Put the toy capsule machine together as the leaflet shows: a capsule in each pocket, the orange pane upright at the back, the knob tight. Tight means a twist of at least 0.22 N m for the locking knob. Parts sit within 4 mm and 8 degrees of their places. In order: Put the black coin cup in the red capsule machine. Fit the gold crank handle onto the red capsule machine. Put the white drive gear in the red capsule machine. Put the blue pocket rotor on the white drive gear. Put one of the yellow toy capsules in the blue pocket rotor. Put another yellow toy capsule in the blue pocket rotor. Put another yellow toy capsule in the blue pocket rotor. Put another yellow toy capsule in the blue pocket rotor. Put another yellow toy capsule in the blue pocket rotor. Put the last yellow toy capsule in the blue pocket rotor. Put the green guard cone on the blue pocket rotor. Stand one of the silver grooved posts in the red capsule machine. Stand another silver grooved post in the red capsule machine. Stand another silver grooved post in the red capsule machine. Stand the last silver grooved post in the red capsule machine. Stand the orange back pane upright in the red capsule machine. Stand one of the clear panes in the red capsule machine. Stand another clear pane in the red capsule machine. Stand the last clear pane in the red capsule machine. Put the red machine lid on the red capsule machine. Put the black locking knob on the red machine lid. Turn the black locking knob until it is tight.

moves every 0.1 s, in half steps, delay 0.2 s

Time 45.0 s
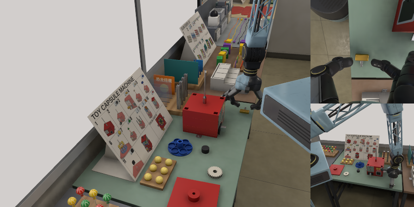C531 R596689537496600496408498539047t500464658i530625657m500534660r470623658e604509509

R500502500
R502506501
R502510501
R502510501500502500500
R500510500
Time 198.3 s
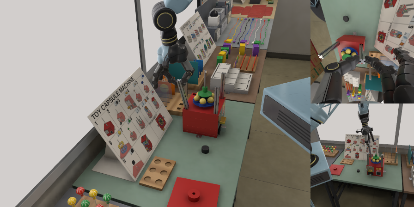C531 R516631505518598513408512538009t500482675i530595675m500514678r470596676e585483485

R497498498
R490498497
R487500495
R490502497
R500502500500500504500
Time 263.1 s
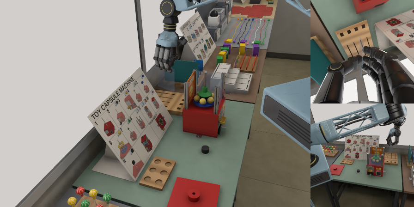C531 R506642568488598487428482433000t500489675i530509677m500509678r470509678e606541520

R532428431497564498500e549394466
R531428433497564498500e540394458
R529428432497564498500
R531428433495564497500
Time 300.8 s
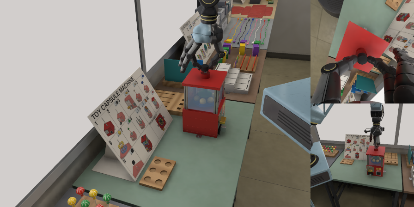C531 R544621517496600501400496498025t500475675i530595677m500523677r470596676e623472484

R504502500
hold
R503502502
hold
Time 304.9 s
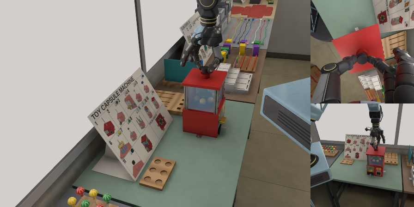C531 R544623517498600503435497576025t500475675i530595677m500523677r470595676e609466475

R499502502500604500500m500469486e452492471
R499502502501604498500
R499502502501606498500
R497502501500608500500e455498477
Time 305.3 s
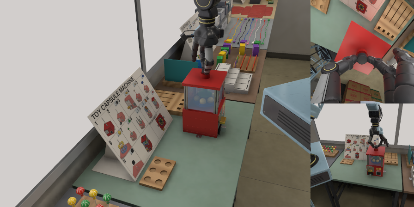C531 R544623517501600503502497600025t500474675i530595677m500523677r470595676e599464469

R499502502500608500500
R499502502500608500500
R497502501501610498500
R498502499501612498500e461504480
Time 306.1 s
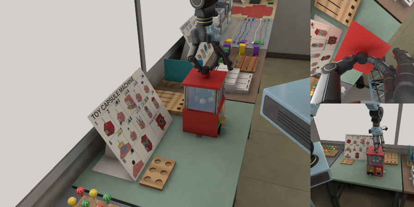C531 R544623517504600499600496500025t500475675i530595677m500523677r470595676e583464459

R498502499500606500500e470506483
R498502499500572500500
R497502501500530500500
hold
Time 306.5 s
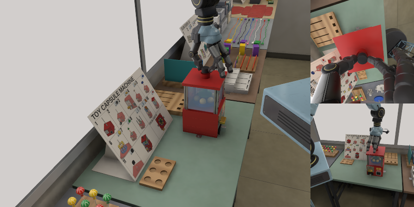C531 R544623517502600496570496429025t500475675i530595677m500523678r470595676e576464455

hold
R500500500500500500500
hold
hold
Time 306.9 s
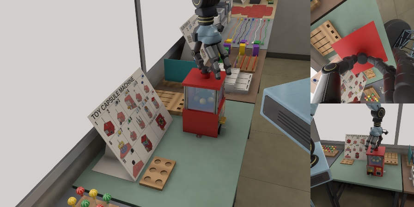C531 R544623517502600496560495420025t500475675i530595677m500523678r470595676e575465455

hold
R500500500500500500500
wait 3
R498500499503498502500t500514495m500477491
R498502499507496504500t500505499m500492498e496494486
R498502499507490504500t500499500m500499500
R498502499503480502500m500501500e495498493
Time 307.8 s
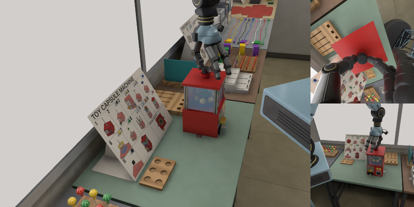C531 R544623517501600496560496420025t500475675i530595677m500524678r470595676e575464454

R498502499500446500500t500499500
R500502500500412500500t500499500
R502500501500392500500t500497500m500502500
R502500501502390501500
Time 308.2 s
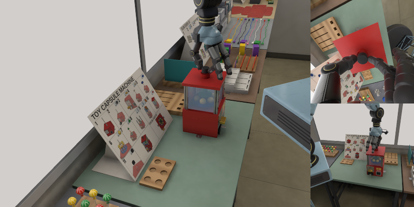C531 R544623516500600499574499432030t500473676i530595677m500526678r470595676e575464453

R500500500500390500500
R500500500500390500500t500498500i500507497r500507497e545500530
R500498500500390500500i500517491m500501500r500518490
R502498501499390502500i500517490r500520489
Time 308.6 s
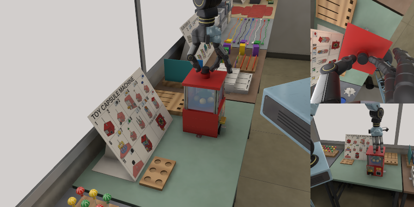C531 R544624517500600500600500503034t500471676i530595677m500528678r470595676e582463458

R501500498500390500500t500499500i500514491r500519487
R500502500500390500500i500511492r500513491
R500500500500392500500i500512491r500510492e546506533
R502498501499392502500i500509492
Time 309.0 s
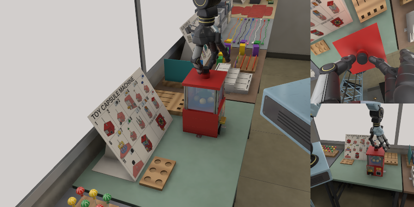C531 R544623517501600500568500574036t500470676i530612667m500529678r470614665e591463464

R502500501499390502500i500506495
R500500500500390500500i500505496r500503497
R498500499500392500500i500503497
R501500498500396500500i500503497
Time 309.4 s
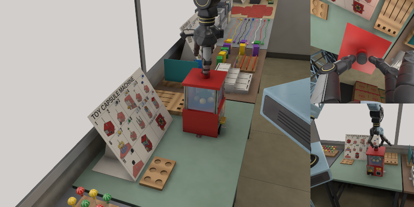C531 R544623517500600500496500600036t500469676i530620661m500529678r470621660e600465470

R502500501500396500500i500501499
R502500501500396500500e545520534
R500500500498396499500r500504496
R502500501500396500500
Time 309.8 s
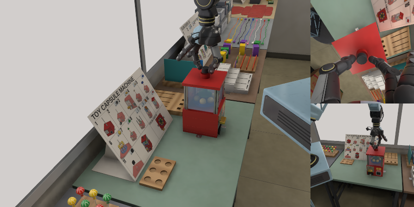C531 R544623517500600500427500569036t500469676i530624657m500529678r470622660e608467476

R500500500500396500500
R501500498500396500500t500501500m500499500r500503497e545528534
R500502500500398500500t500504500m500496500
R502502501500400500500t500505500m500495500
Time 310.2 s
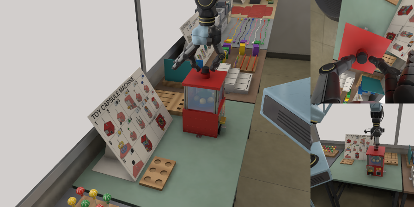C531 R544623517500600500400500501036t500469676i530625657m500529678r470622660e617472483

R500500500500418500500t500505500m500495500
R498500499500456500500t500505500m500495500
R500500500t500508497i500497502m500487495r500502498e508508507
Rt500517493i500493506m500473488r500499501e503504502
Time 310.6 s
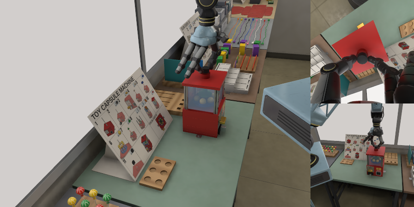C531 R544623517500600500423500437029t500472676i530625657m500525678r470621660e625477489

Rt500522490i500493506m500467484r500495504
R500498500500500500500t500521491i500492506m500469486r500493505
Rt500521492i500492506m500468486r500492506
Rt500522492i500492506m500467485r500492506
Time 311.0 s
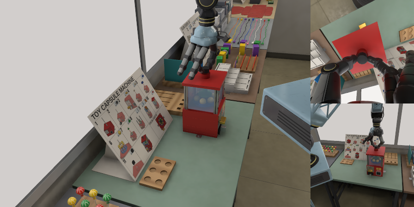C531 R544624517501600500426500433025t500475675i530619661m500523677r470619662e626478490

Ri500492505r500492505
Ri500492505r500494504
R498496499i500492505r500498501
R498494499t500521492i500492505r500497502
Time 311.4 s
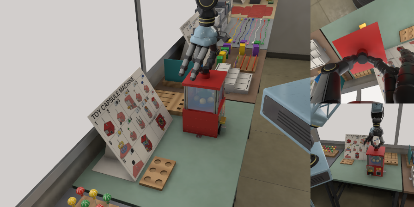C531 R544624517501600500426500433025t500475675i530610668m500523677r470609669e626478490

Ri500492504m500468486
hold
Rt500521492m500469486
Rt500520492i500496501
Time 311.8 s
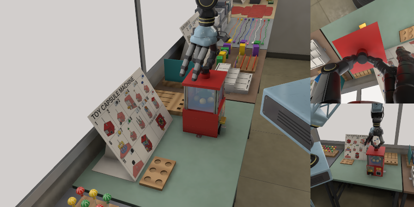C531 R544623517501600500426501433025t500475675i530601674m500523678r470605672e626478490

R499496497500508500500m500470487
R499496497500522500500
R498496499500552500500
R498496499500580500500
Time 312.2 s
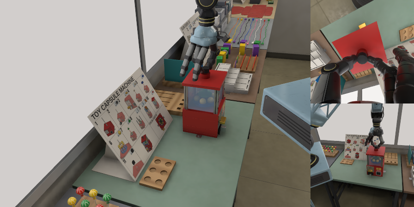C531 R544623517501600500424501435025t500475675i530594676m500523678r470603673e626478490

R498496499500598500500e464472470
R498496499500604500500
R498496499499606502500
R498496499499606502500
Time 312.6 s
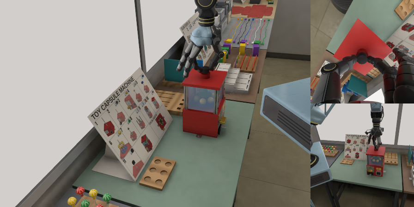C531 R544624517501600500401501487025t500474675i530594676m500522678r470603673e619474485

R498496499500606500500
R497496498500606500500e459480468
R497496498502606501500
R498496499502608501500
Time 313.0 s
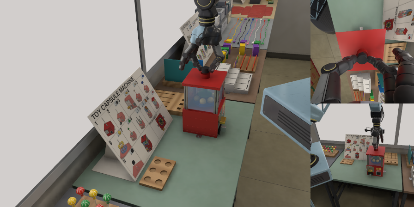C531 R544624517501600499418501558025t500474675i530594676m500522678r470603673e611469479

R497496498500610500500
R496496500500612500500e461488471
R496496500500612500500
R496496500502610501500m500472488
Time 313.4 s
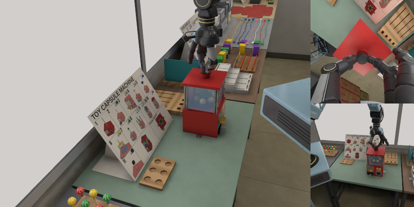C531 R545624517501600499482501598025t500474675i530594676m500523678r470603673e602466472

R496496500502610501500
R496496500502612501500
R496496503500612500500
R496496503500610500500t500519493e461496471
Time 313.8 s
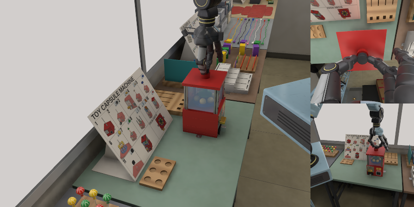C531 R544624516500600499557501582025t500475675i530594676m500523678r470603673e594464466

R496496503500610500500
R497496501500612500500t500518493
R497496501501612498500
R499496502501610498500e461500471
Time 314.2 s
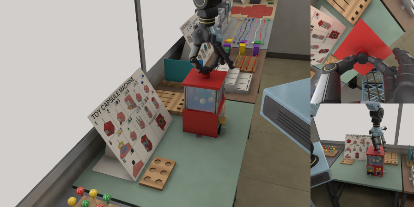C531 R544624516500600499598501518025t500475675i530594676m500523678r470603673e586463461

R499496502500610500500t500517494
R499496502500612500500
R499496502500592500500
R499496502501550498500m500472489
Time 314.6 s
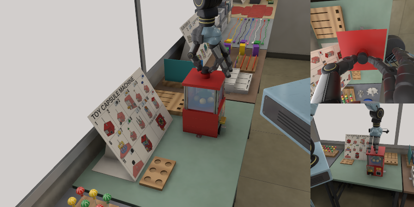C531 R544624516499600499582500443025t500475675i530594676m500523678r470603673e578463455

hold
hold
R500496500500498500500t500513495m500478491
R500496500500496500500t500505498m500491497
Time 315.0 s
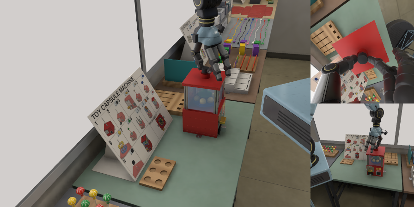C531 R544624517500600499560499420025t500475675i530594676m500524678r470603673e573464452

R500496500500492500500t500499500m500499500e494500494
R500496500500480500500m500501500e494500494
R500496500500446500500t500499500
R502498501500412500500t500499500m500500499
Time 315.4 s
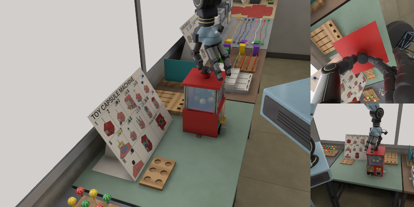C531 R544624516500600499563499423028t500474675i530594676m500526679r470603673e572464451

R503500502500394500500t500497500i500504498m500501499r500503498
R502500501500390500500t500496500m500503499
R500500500500390500500
R500500500500390500500t500498500i500503499r500502499
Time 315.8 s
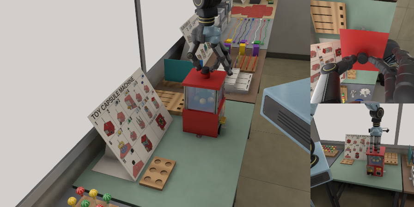C531 R544623517500600499596499474032t500472675i530596675m500527678r470604672e577463454

R501500498499390502500t500499500i500512494r500510493
R501500498499390502500t500499500i500515491m500499500r500512492e547500531
R500500500500390500500i500519488m500499500
R502500501500390500500i500516489r500509493
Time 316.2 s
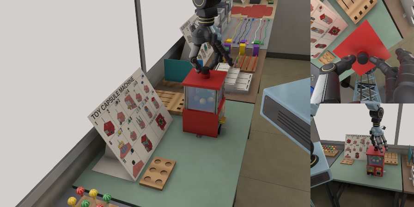C531 R544623517500600499586500550037t500470676i530604672m500530678r470611668e584463459

R500500500500390500500i500512491r500505496
R501500498500392500500r500508493e548506534
R501498498500392500500i500503497r500505496
R502498501499390502500i500502498r500503497
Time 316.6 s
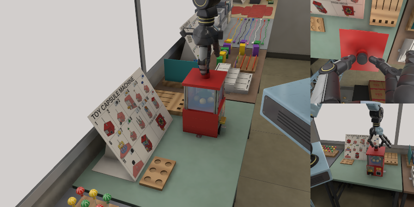C531 R544623517501600500525500597036t500469676i530622659m500529678r470620661e593463465

R500500500497390501500
R500500500498392499500r500502498
R500500500500394500500r500504496
R502500501500394500500
